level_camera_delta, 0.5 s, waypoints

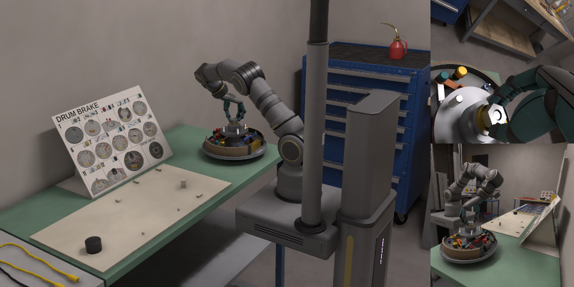R 49 686 1895, 0 100 0, 98 0 18, 19, tips 5 24 104, 23 53 105, 10 59 106. Base. Camera 1689, -1 38 92, 100 3 0

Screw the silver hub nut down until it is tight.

R500500497499500501519t505490501i499512500m497507500 B500500500
